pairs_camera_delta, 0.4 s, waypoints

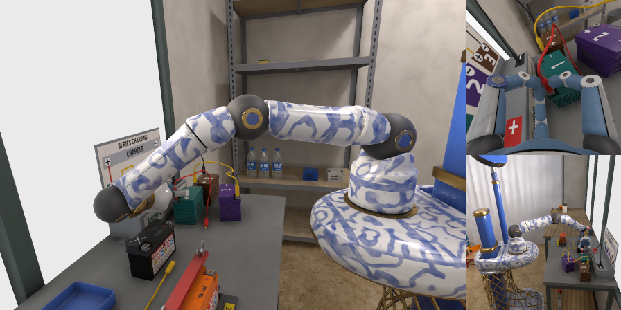R -177 113 726, 26 5 97, 55 81 -19, 9, tips 0 -12 131, 13 10 133, -8 -2 131. Base. Camera 393, -4 -97 -26

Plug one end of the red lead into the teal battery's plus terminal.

position x=-2 y=-20 z=-25 rotation rx=-0.5 ry=+0.0 rz=-0.2 grip=+16 thumb thumb_x=+0 thumb_y=-9 thumb_z=+0 index index_x=+7 index_y=+2 index_z=-1 middle middle_x=-10 middle_y=+10 middle_z=+1 | base forward=+0 left=+0 turn_left=+0.0
